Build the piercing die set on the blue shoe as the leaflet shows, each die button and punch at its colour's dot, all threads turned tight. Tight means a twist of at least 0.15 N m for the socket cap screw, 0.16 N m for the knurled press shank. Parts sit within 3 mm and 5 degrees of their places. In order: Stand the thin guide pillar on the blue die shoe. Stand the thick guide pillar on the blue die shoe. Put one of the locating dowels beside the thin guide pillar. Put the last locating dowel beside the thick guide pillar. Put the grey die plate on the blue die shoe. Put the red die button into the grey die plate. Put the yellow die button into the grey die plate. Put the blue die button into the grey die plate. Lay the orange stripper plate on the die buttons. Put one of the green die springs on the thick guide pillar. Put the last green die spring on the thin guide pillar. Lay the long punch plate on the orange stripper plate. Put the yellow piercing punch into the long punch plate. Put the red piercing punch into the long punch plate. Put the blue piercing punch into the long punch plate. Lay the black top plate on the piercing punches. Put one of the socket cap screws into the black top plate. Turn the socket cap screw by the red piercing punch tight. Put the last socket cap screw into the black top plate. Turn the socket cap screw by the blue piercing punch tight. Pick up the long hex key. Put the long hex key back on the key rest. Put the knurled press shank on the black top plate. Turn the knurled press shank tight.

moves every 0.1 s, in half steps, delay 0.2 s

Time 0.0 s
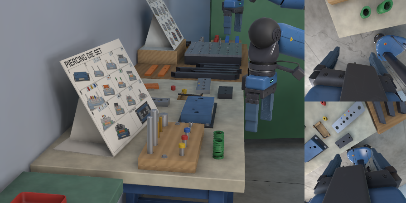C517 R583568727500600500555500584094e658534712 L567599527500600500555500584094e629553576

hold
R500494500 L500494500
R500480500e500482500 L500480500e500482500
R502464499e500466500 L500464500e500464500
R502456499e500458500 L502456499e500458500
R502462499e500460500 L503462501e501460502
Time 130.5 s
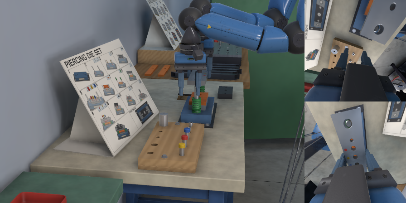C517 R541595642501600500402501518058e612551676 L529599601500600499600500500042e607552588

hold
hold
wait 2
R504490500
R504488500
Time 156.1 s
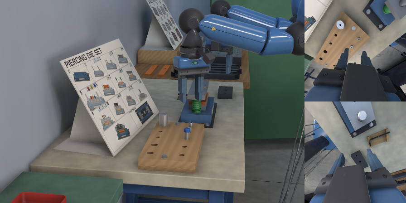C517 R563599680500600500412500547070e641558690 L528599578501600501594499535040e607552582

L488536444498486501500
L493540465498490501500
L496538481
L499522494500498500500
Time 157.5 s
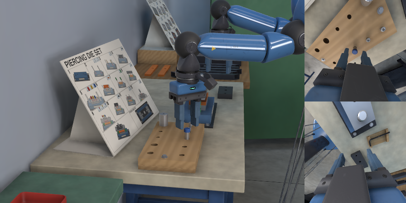C517 R563599680500600500412500547070e641558690 L525613561500600500587500549040e603550576

hold
hold
L500500500498500501460
hold
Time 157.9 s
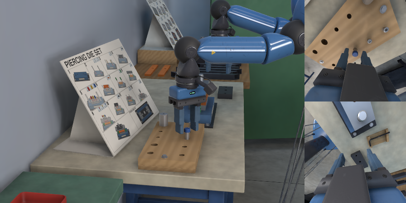C517 R563599680500600500412500547070e641558690 L524615561500600500587500549040e603550576

hold
hold
hold
hold
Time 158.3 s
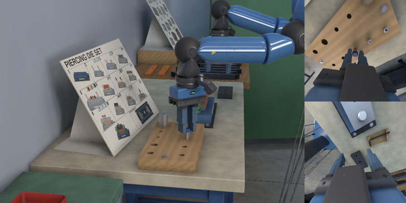C517 R563599680500600500412500547070e641558690 L524615561500600499587500549017e603550576

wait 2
L501474502
L501450502
L500440512500502500500
L497442527500506500500
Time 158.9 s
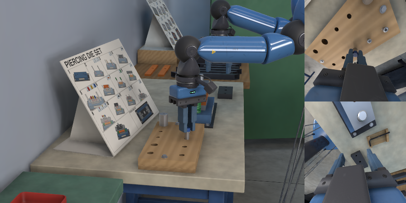C517 R563599680500600500412500547070e641558690 L524613561500600499587500549017e603551576

L496448549500512500500
L495454570502516499500
L496462588502520499500
L498468599500522500500
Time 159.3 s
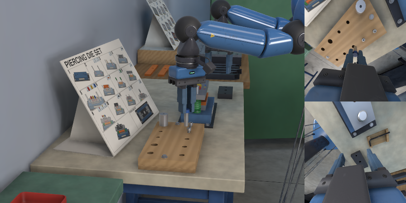C517 R563599680500600500412500547070e641558690 L524601567499600499590501545017e603551578

L503474603500524500500
L506476604500524500500
L512478602502524499500
L517480604502524499500
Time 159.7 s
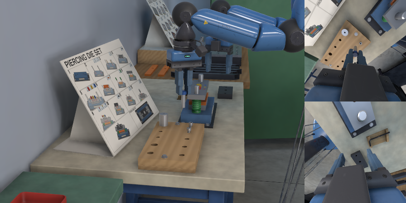C517 R563599680500600500412500547070e641558690 L523593588499600499596501529017e602550585

L523484602500524500500
L527486600500522500500
L533486599502522499500
L538488599502524499500
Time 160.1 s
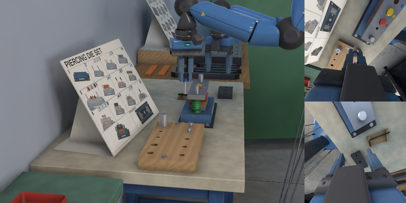C517 R563599680500600500412500547070e641558690 L527589611499600499599501511017e602550592

L541492597500524500500
L542494594500522500500
L538502580502518499500
L531510561502514499500
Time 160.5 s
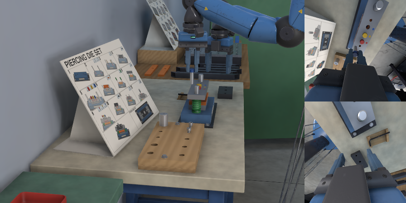C517 R563599680500600500412500547070e641558690 L535587633499600499600501493017e604549600

L521520539501508502500
L511524522501504502500
L505516509
hold
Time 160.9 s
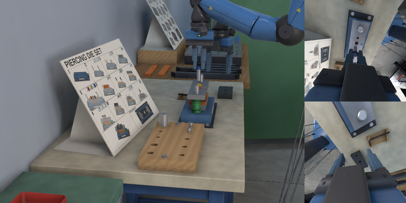C517 R563599680500600500412500547070e641558690 L541589648499600499598501483017e606549605

hold
L500500500
hold
hold
hold
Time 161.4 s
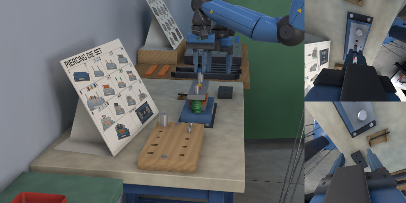C517 R563599680500600500412500547070e641558690 L542591649499600500598501482017e607549605

L500500500
L500506500500502500500
L501510502
L501510502
L500508500
L500508500
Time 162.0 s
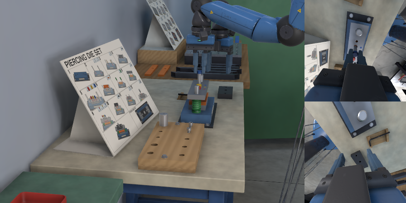C517 R563599680500600500412500547070e641558690 L542593649499600500598501481017e607549605

L500510500
L502510499
L502510499
L500510500
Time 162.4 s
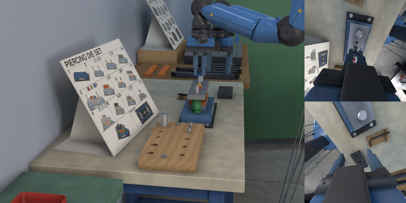C517 R563599680500600500412500547070e641558690 L542595649499600500598501481017e607550604

L500508500
L500508500
L500508500
hold
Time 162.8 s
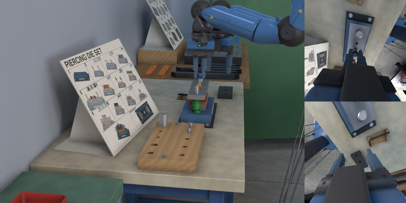C517 R563599680500600500412500547070e641558690 L542597649499600500598501481017e608550604

hold
hold
L502510499
L503522501
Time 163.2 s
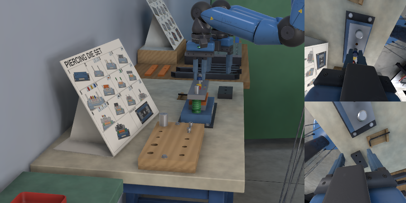C517 R563599680500600500412500547070e641558690 L542598649499600500598501481017e608550604

L503524501
L500518500500500500511
L500510500
hold
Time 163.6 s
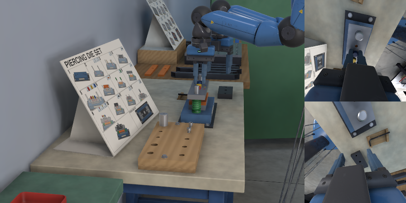C517 R563599680500600500412500547070e641558690 L542603649499600500598501481017e608550604

hold
hold
hold
R508510518500494500506 L501480497
R519520540500488500500 L501460495
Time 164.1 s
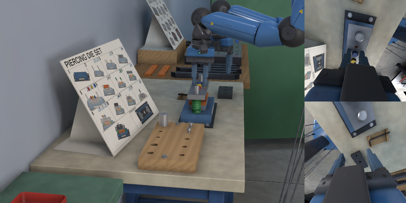C517 R563599680500600500412500547070e641558690 L542603649499600500598501481028e608550604

R527530558501482502500 L498456485500496500500
R533536571501476502500 L494462471500494500500
R535540575500476500500 L488472449499490498500
R533544571500476500500 L484480430499486498500
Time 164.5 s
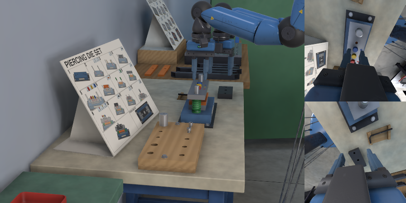C517 R566603688500600500408500539073e646558690 L542597647499600500598501482028e608550603

R527546558502480499500 L478488416500482500500
R519544544503486501500 L475496408500480500500
R512542528503492501500 L476508405499476498500
R505538513503496501500 L474516409500474500500
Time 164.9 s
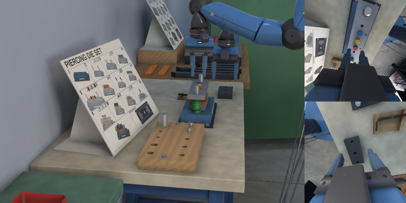C517 R573613703500600499403500523076e652558689 L539592633499600500600501492028e608551598

R503524505 L473524411500474500500
R501508502500498500500 L473526416500474500500
L478522432500478500500
L485516451500484500500
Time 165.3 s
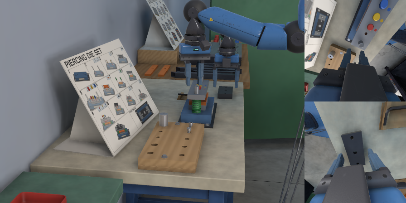C517 R575621707500600500402499519076e653558688 L533595612500600500599500511028e608552591

L492508475498490501500
hold
hold
hold
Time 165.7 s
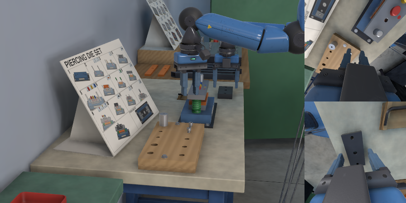C517 R575621707500600500402500518076e653558688 L529599601500600501597500524028e607552588

hold
hold
hold
R499498498
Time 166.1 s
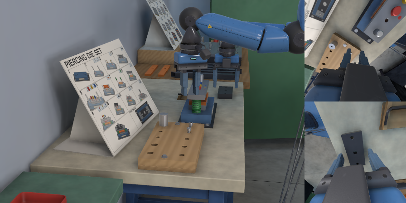C517 R575621707500600500402500518076e653558688 L530599601500600500597500524028e608552588

hold
hold
hold
R500514500500502500500
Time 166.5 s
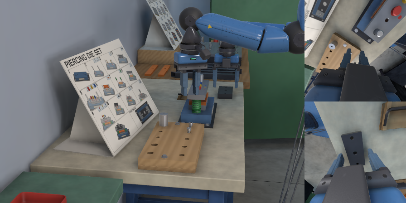C517 R575621707500600500402500518076e653558688 L530599601500600500597500524028e608552588

R500528500
R500532500
R500528500
R502516499
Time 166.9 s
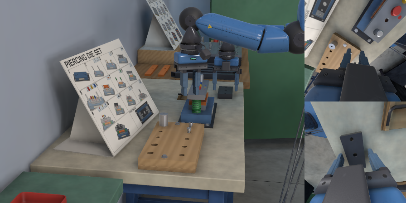C517 R575625707500600500402500519076e652558688 L530599601500600500597500524028e608552588

R502504499
hold
R500500500500500500460
R500500500500500500460
R500500500500500500460
